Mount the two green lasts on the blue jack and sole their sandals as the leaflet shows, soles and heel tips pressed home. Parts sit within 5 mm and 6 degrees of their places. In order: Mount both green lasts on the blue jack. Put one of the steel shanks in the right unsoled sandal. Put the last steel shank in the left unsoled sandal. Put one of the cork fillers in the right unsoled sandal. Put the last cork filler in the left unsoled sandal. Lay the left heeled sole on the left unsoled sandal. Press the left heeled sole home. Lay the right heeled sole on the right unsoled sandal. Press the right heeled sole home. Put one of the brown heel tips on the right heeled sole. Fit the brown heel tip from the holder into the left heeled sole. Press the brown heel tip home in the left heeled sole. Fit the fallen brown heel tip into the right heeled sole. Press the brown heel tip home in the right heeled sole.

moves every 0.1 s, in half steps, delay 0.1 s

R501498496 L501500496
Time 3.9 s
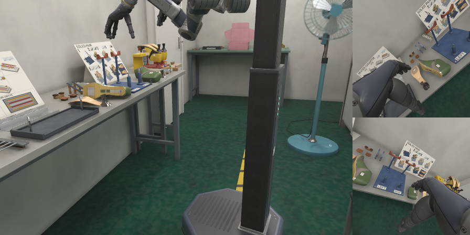C518 R488494633496600499419497558096t515488623i521606624m504606625r487607622l472604602e567468669 L439507563500600500588500453096t515512623i521394624m504394625r487393622l472396602e518500571

B502498501
B509494503
B517487506
B526480508
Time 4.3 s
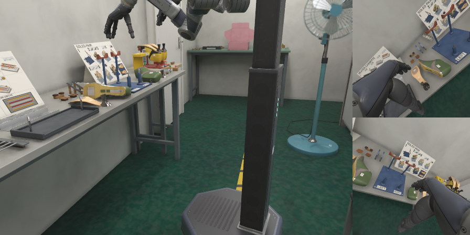C518 R487494633496600500418497557096t515488623i521606624m504606625r487607622l472604602e565468671 L438507563500600500588500453096t515512623i521394624m504394625r487393622l472396602e517500573

B534474511
B541470513
B545467515
B549464516
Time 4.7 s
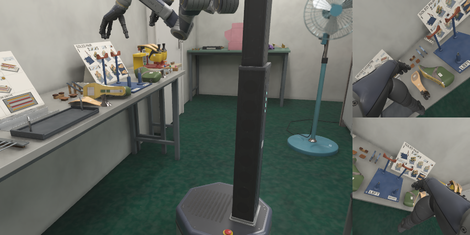C518 R475494649496600499416497555096t515488623i521606624m504606625r487607622l472604602e553468687 L429507578500600500590500456096t515512623i521394624m504394625r487393622l472396602e508500587

B552462517
B553461517
B553461517
L502498498 B551462517
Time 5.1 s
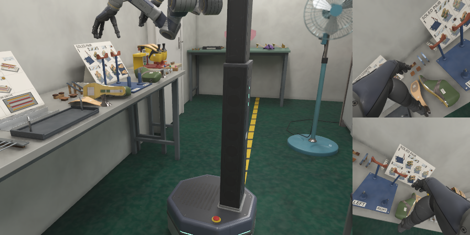C518 R457494670496600499414497550096t515488623i521606624m504606625r487607622l472604602e534468711 L414507596500600500592500461096t515512623i521394624m504394625r487393622l472396602e494500609

R503498496 B548464516
B544467514
B538472512
B530477510
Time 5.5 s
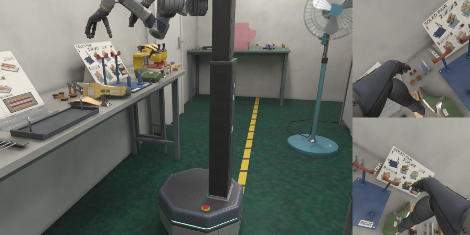C518 R440495688496600498411497546096t515488623i521606624m504606625r487607622l472604602e514467733 L401507612500600499594500465096t515512623i521394624m504394625r487393622l472396602e479500629

B523483508
B515489505
hold
hold
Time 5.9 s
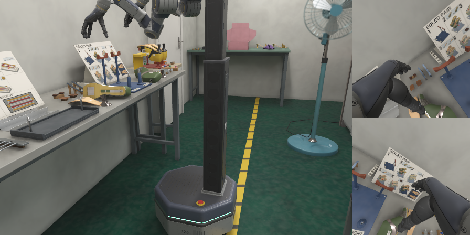C518 R432495695496600498410497544096t515488623i521606624m504606625r487607622l472604602e503467743 L395507619500600500595500467096t515512623i521394624m504394625r487393622l472396602e471500639

hold
hold
hold
hold
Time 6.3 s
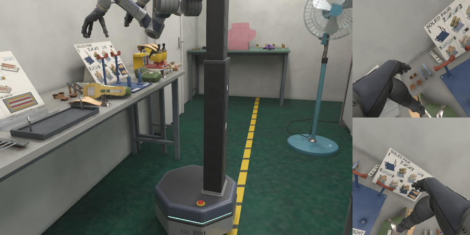C518 R433494694496600499410497544096t515488623i521606624m504606625r487607622l472604602e504467743 L396507617500600500595500467096t515512623i521394624m504394625r487393622l472396602e471500639

R500500500 L500500500e493512493
Le480534478
L503498492e470550464
Le467552457
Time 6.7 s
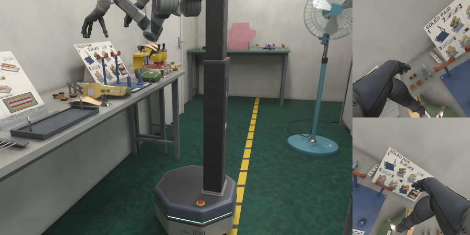C518 R432494695496600498410497544096t515488623i521606624m504606625r487607622l472604602e504468743 L395507618500600499595500467096t515512623i521394624m504394625r487393622l472396602e469503637

Le467548455
R504502501500496502500t500505501i500496501m500495500r500495500l500497502 L503502494502502500500t500495501i500504501m500505500r500505500l500503502e471542458
R514514513501484508500t500512501i500488501m500488500r500488500l500491505 L511508484507514507500t500489501i500512501m500512500r500512500l500509505e486534467
R526526523501474516500t500512501i500486501m500488500r500488500 L517514473512524512500t500488501i500514501m500512500r500512500
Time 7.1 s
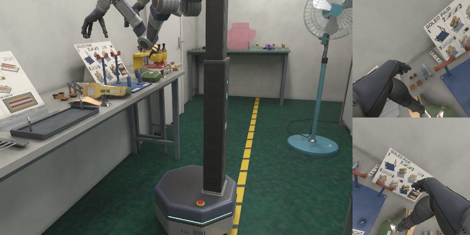C518 R433495695495600498409496542096t515491624i521602625m504603625r488603622l472602603e505468744 L395507617499600500594501466096t515509624i521398625m504397625r488397622l472398603e462514627

R534528526502470521500i500490500m500489500r500489500l501491504 L522516469514528515500t500491500i500508500m500506500r500506500
R530524524502468521500t500516501i500494501m500496500r500495500 L522514469512530514500t500483501i500506501m500504500r500506500l501505502
R524522523501468518500t500504500i500498500m500497500r500497500l500498501 L518514469512530514500t500497500i500502500m500504500r500504500l501502501
R523524520501468518500t501516500i500492500m500495500l500499500e601578469 L512516470514528515500t501484499i500508500m500506500r500504500l500503501
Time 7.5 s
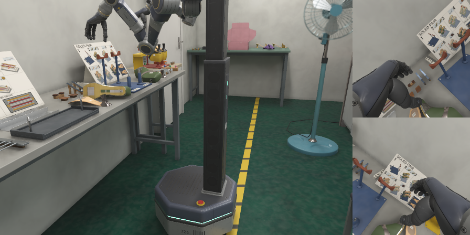C518 R438501701481598497404482520067t515508625i521589626m504591625r488591622l473592608e525484745 L399511612489599511583515447068t515492625i521410626m504407625r488408622l472406608e462520623

R521524520503470519500t502532494i500481498m500489499 L509514473512526514500t502467493i500518498m500510499r500501500e492528464
R521522518503472519500t500494499i500503499m500501500 L511512474511524516500t500506500i500498500m500501500e490566409
R523522518501470518500m500504500l500499500 L517516475512526514500t499518501e498572396
R523522520503468519500i500512500l500500501 L519518473512528512500i500489500e506550420
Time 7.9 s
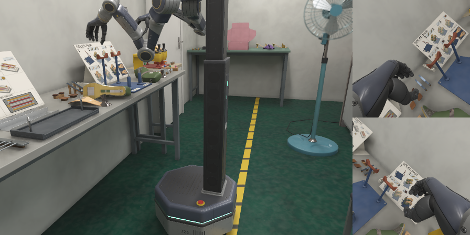C518 R442506706469595492405469498051t516519624i521582625m504586625r488590622l473591608e546501737 L401514606481596522569529434050t516481624i521417626m504413625r488410622l472408608e461528612

R524524523503468519500 L515516474514530513500e509534439
R524528525503468519500l500501500 L514518476514530515500e512528445
R522528524502468521500 L515518474514530515500e514526448
R522526522502468521500 L513516474514530515500e514522448
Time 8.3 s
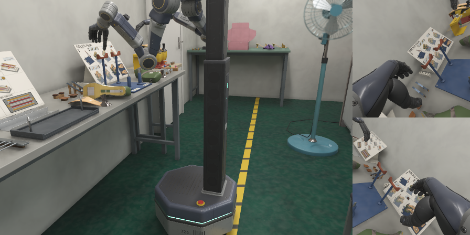C518 R447512711458589484414455476070t515504624i521589625m504589625r488590622l472592608e557513724 L404518602478591535549541424069t515495625i521411626m504411625r488410622l472408608e463537597

R522526522505468519500 L513516474514528515500e515520450
R520526522505468519500 L513518474514528515500e517518450
R520528522503466519500 L512520476514530515500e516516448
R521530520503466519500 L512520476511530516500e516512448
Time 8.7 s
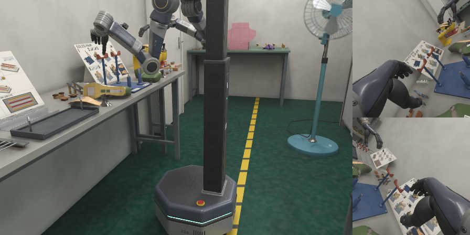C518 R451517716450583474430444456070t515504624i521589625m504589625r488590622l472592608e557522716 L407521597477584549527553420069t515495625i521410626m504411625r488410622l472408608e466541585

R519530520503468519500 L512520476512528514500e516510446
R519530520503468519500 L512520476514528515500e516508444
R517532519503468519500 L512522476514528515500e516506444
R515534519503470519500 L510524477512528514500e514502444
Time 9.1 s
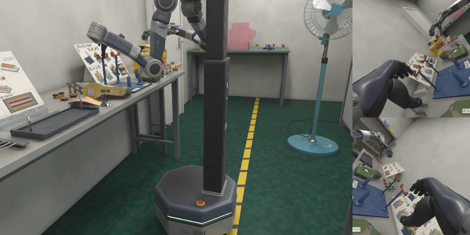C518 R455524720446575462452436441070t515504624i521589625m504589625r488590622l472592608e553525716 L409526592480577561502563422069t515495625i521410626m504411625r488410622l472408608e470544574

R514538515503474515500 L510530479510526514500e514500446
R512540512502480513500 L509534481510522512500e515498450
R509526508501488506500 L506526487507514507500e510498467
L503510492502506502500e502498486
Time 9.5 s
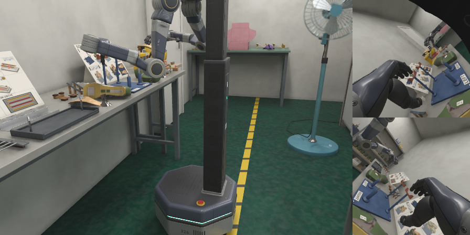C518 R457532723445569453471432433070t515504624i521589625m504589625r488590622l472592608e548525719 L411532589485570570483568429069t515495625i521410626m504411625r488410622l472408608e473544562

hold
R502500498
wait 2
L502498498
R503498496 L505498497
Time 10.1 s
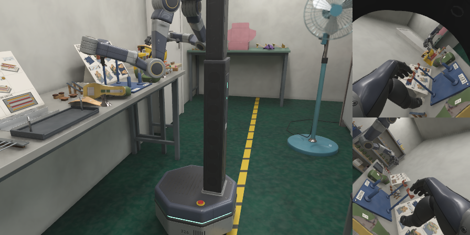C518 R457532723446570453471432433070t515504624i521589625m504589625r488590622l472592608e547525719 L411533589485570570481568429069t515495625i521410626m504411625r488410622l472408608e474544560

hold
hold
hold
Le501500492
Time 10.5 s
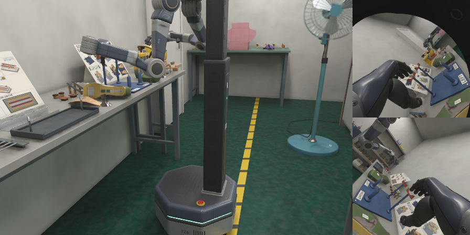C518 R457532723446570453471432433070t515504624i521589625m504589625r488590622l472592608e547525719 L412532588485570570482568429069t515495625i521410626m504411625r488410622l472408608e474544560

Le507498481
R502498498 Le511496474
Le511496472
Le512496470
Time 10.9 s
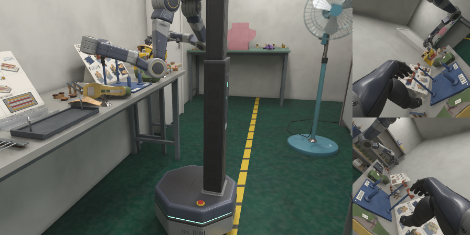C518 R457532723446570453471432433070t515504624i521589625m504589625r488590622l472592608e547525719 L411532588485570570482568429069t515495625i521410626m504411625r488410622l472408608e475543557

Le512494468
Le512492468
Le512492466
Le513490462
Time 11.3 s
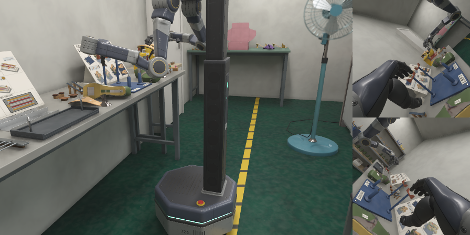C518 R457532723446570453471432433070t515504624i521589625m504589625r488590622l472592608e547525719 L412532588486570570482568429069t515495625i521410626m504411625r488410622l472408608e478542550

Le511486459
Le512484457
Le512482455
Le510478453
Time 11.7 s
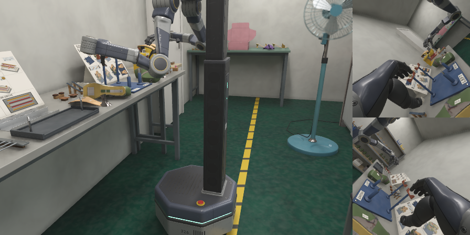C518 R457532723446570453471432433070t515504624i521589625m504589625r488590622l472592608e547525719 L412532588486570570482568429069t515495625i521410626m504411625r488410622l472408608e481540542

Le509474451
Le508474455
hold
hold
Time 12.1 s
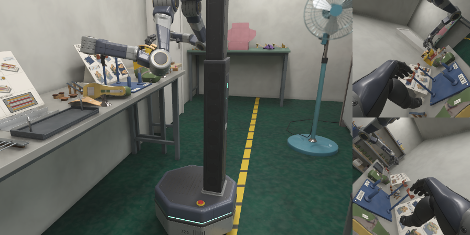C518 R457532723446570453471432433070t515504624i521589625m504589625r488590622l472592608e547525719 L412532588485570570482568429069t515495625i521410626m504411625r488410622l472408608e483534531

hold
R502506498 L502506498
R502520498e498520498 L502520498e500516498
R502534498e498536500 L502534498e499534496
R502546498e498546500 L500546498e500544500
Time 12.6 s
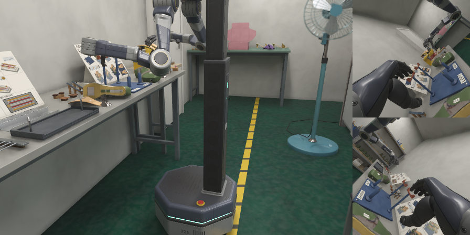C518 R458535723446570453471432432070t515504624i521589625m504589625r488590622l472592608e547526719 L412535588485570570482568429069t515495625i521410626m504411625r488410622l472408608e483535531

R500548500e498544498 L500548500e500544502
R500546500e498542500 L502546500e500542502
R502538498e500540500 L502540498e500540500
R502536498e500540500 L502536498e500540500
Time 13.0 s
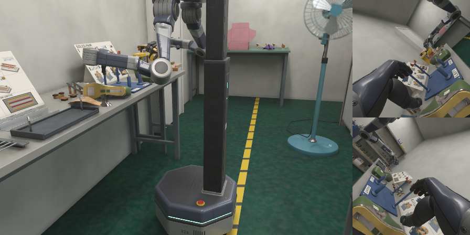C518 R457545723446570453471432433070t515504624i521589625m504589625r488590622l472592608e547536719 L411545588485570570482568429069t515495625i521410626m504411625r488410622l472408608e484545531

R502536498e500540500 L502536498e498540500
R502538498e500540500 L502538498e498540500
R502532498e502538502 L502532498e499538496
R502518500e501526504 L502518500e497528493
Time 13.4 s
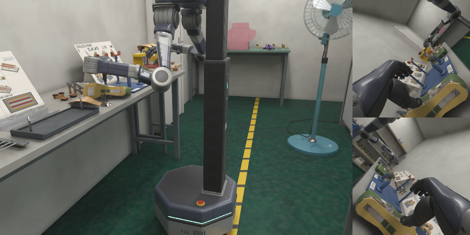C518 R457554723446570453471432433070t515504624i521589625m504589625r488590622l472592608e547545718 L412554588485570570482568429069t515495625i521410626m504411625r488410622l472408608e483554531

hold
hold
hold
hold
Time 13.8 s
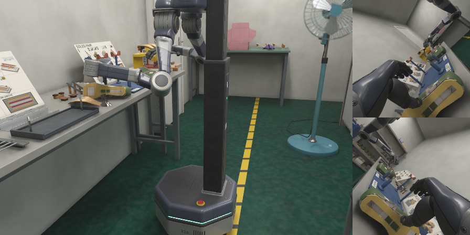C518 R458556723446570453471432433070t515504624i521589625m504589625r488590622l472592608e547548719 L412556588485570570481568429069t515495625i521410626m504411625r488410622l472408608e483557530

R500504498 L500504498
R501524494500500502500 L501524494
R502546490 L503546494
R498552489 L504552501
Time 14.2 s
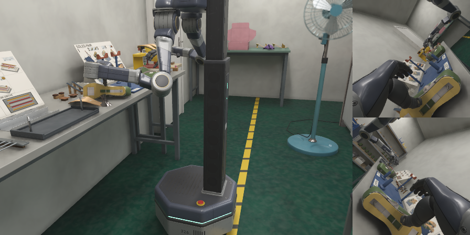C518 R457559722445569453471432433070t515504624i521589625m504589625r488590622l472592608e547549718 L411559588485570570482568429069t515495625i521410626m504411625r488410622l472408608e484558531

R494548489e494510491 L501548506
R492544486e495508493 L500544510
R493538484 L501538514500500500500
R491532482 L503532517
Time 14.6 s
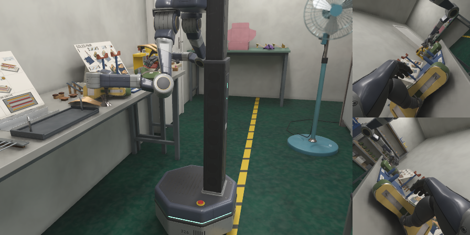C518 R456570720445569453471432433070t515504624i521589625m504589625r488590622l472592608e546552715 L411570590485569570482568429069t515495625i521410626m504411625r488410622l472408608e485560535

R491526482 L505526519e506506511
R494520479 L508518522e508506512
R496512479 L511512520e508506514
R499506486 L508506512e504504509
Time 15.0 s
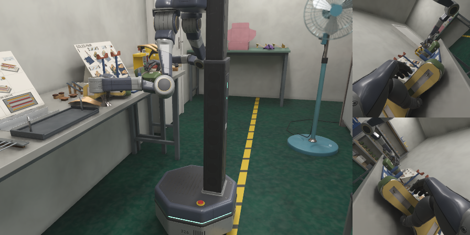C518 R454575715445569453471432433071t515504624i521589625m504589625r488590622l472592608e545555712 L413575594486569570482568429070t515496625i521410626m504411625r488410622l472408608e486562538

Le502502502
hold
hold
R502500502t500506500i500495500m500496500r500496500l500494501 L500500498t500496500i500504500m500504500r500504500l500506501
Rt500507500i500494500m500495500r500495500l500493501 L501502496m500505500r500505500l500508501
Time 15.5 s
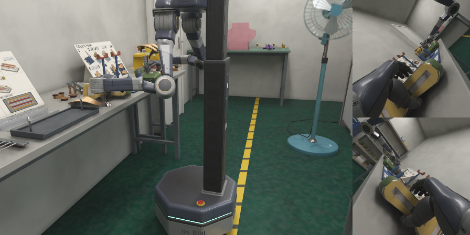C518 R454576714445569453471432433071t515504624i521589625m504589625r488590622l472592608e545556711 L413576595485569570482568429070t515496625i521410626m504411625r488410622l472408608e487562539

R502500500t500506500i500494500m500495500r500495500l500494500 Lt500496500i500504500m500505500r500505500l500507500
Rt500501500i500495500m500495500r500495500l500495500 Lt500496500i500505500m500505500r500505500l500505500
Ri500499500m500495500r500495500l500495500 Lt500496500i500505500m500505500r500505500l500505500
Rm500495500r500495500l500495500 Lt500501500i500505500m500505500r500505500l500506500
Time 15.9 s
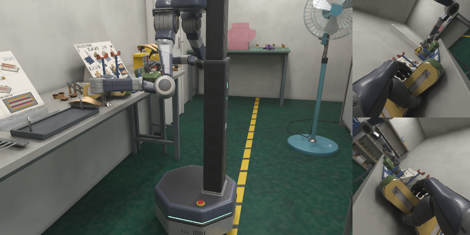C518 R454576715445569453471432433060t515509624i521583625m504583625r488584622l473583609e544556711 L413576595485570570482568429060t515492625i521416626m504417625r488416622l472418609e487562539

Rt500507500i500497500m500499500r500495500l500498500 Lt500494500i500503500m500501500r500504500l500501500
Rt501519499i500490500m500497500 Lt501481498i500508499m500504499
Rt502530495i500484498m500494498 Lt502469495i500514498m500507498
R500498498502500498500t502533494i499483498m500491498r500495499 L502498500498500500500t502469494i500516498m500509498r500504499
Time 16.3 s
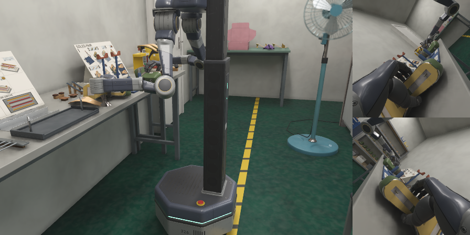C518 R454576715445569453471432433057t516510624i521582625m504582625r488579622l473579609e544556711 L413576595486569571482568429057t516490624i521418625m504418625r488421622l472421609e487562539

R497486493510496490500t501532493i499480497m500489498l500498500 L501486506486502498500t501469493i499520497m500512497r500505499l500502500
R494476491518494479500r500494499 L500476510473506493500m500513497l500503500
R492472488521494473500t500530493 L500472512467508492500i500520497m501512498r500505500
R494472489523494474500t499530493 L500472512467506494500t499470493
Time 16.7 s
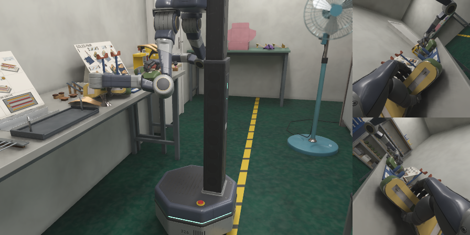C518 R453574714452576456468439428052t517514624i520582625m503581625r487578621l472578609e545553714 L413574596489576564482562423052t517486624i520418625m503419625r487422621l472422609e484561536

R494474487523492474500e493458550 L502474513467506494500
R494476487521492473500e486454552 L502476513467508492500
R494480489521492473500e479456549 L501480514467508492500r500505499
R492484488523494474500e471456546 L499484514467506492500
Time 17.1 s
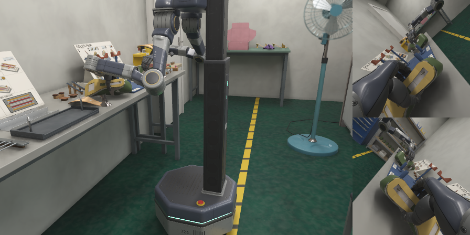C518 R452569712471590468462458418051t516514624i520581625m504580625r487576621l472577609e543545724 L413569598497590543481542411050t516486624i521419625m504421625r487424622l472423609e474553528

R492488486523494474500i501480497r500496500e466456543 L501488514467506492500
R492490486521492475500e460456540 L502490513467508492500
R492492488521492475500e455456537 L502494513467508494500
R492494488523494474500e449456534 L502496513469508494500
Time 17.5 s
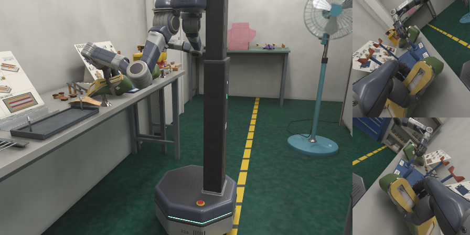C518 R450567710492598482460480411050t516515624i521581625m504579625r487575621l472577609e536536733 L413567601505598519478520405050t515485624i521419625m504421625r487425621l472423609e460544524

R494498487523494474500e446456529 L502498513467508492500e433452510
R494500487521492473500 L502500513467508492500e432450518
R492500488521492473500 L501502514467508492500
R492500488521494475500 L502502513469506492500
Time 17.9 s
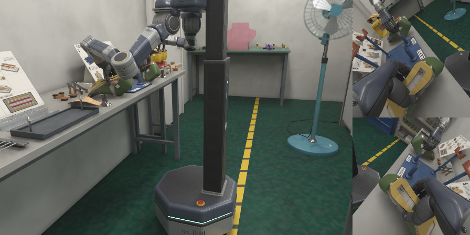C518 R449567708512599498463503407050t515515624i521581625m504579625r487575622l472577609e525526740 L413567603511599494473497404050t515485624i521419625m504421625r487425621l472423609e446534526

R497500491513496486500 L503500507480504496500
R501498496505498497500
R504498499
hold
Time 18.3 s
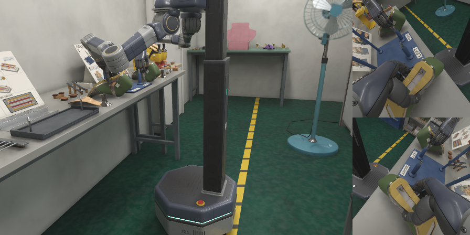C518 R448567707523597509467516407050t515515624i521581626m504579625r487575622l472577609e517522741 L413567604514597479469484406049t515485624i521419625m504421625r487425621l472423609e438529530

hold
hold
R500508500495508503500t500522496i499487498m501495499r501497499 L498508500506492501500t500478496i500513498m500507498r501503500
R498516502491516506500t500516498i499489499m501496500 L496518499512486500500t500484498i500510499m499505499r501502500
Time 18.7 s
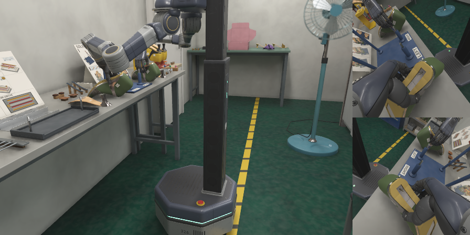C518 R448567707523597508466516407049t515515624i521580626m504579625r487575622l472577609e517522741 L413567604514597480470485406049t515485624i521420625m505421625r487425621l472423609e438529530

R497522506488518508500t499512499i499492499m500497500 L494524497512482500500t499488498i499508499m499504499
R495528507488518508500t499509499i500493499m500498499r500498500 L493528495512482500500t499491499i499506499r500502500
R493532507491520506500t499508499i500495499r500499500 L492532497512482500500t499493500i499505500m500503500r500501500
R493532507491518506500t499507499i500497500m500499500r500499500 L490532498513482498500t499493500i500503500m500502500
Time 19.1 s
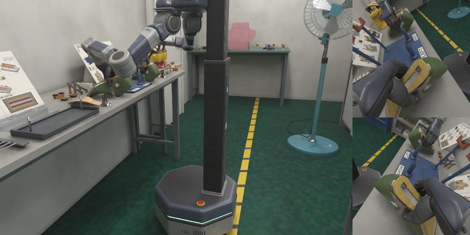C518 R447571707517598497454505411050t515514624i521579625m504579625r488578621l472577609e522527739 L412571605516598492482495402050t515486624i521421625m504422625r488422622l472423609e444534528

R495522505495512505500t499507499r500499500 Lt499493499i500502500
Ri500498500m500499500 L496510497502496500500t498492499i500501500m500502500r500502500
Rt498507500i500498500 Lt497492499m500501500
Ri500499500 L500508498t497493500
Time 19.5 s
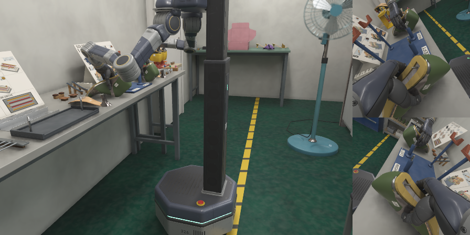C518 R446573707514599493448501415053t516512624i521579625m504580625r488580622l472578609e525531737 L411573605516599498488500401052t516489624i521421625m504421625r488421622l472423609e449538527

R502506500t498510500i500497500m500498500 Lt498489500i500502500m500502500
Rt499524497i499490499m500495500r500496500l500499500 L502504498t499477497i500509499m500506499r500504499l500502500
R502500498t501537491i499483497m500491498r500494499l500498500 L502502498t501463491i500516497m501510498r500506499
Rt501540489i499481497m500489498r500493499l500497500 L502500500t501459489i500519497m501511498r500507499l500503500
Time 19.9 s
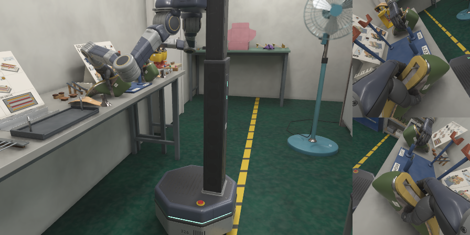C518 R446573707514599493448501415052t516513624i521579625m504580625r488580622l472578609e525531737 L411573605516599497488499401051t515488624i521422625m504421625r488421622l472423609e449538527

R502500498t501541488i500479496m500487497 L502498500t501459488i500520496m501513497
R502498498l501497500e499494504 Lt501459488m500513497r501507499
R502492498r501493499l501497500 L502492498502500500500l501503500e497494495
R503472496500500502500 L502472498e491484494
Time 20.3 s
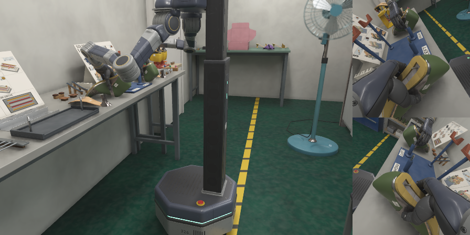C518 R446573707514599493448501415050t516514625i521578625m504579625r487579622l472578609e526531737 L411573605517599497488499401050t516487625i521422625m504421625r488421622l472423609e449538527

R501448496 L504448501e485478495
R501438492505496507500 L505438505501504508500e482476497
R502440486508492514500 L508442510501508514500e484478497
R501446482509490520500 L510446514504510521500e489480496
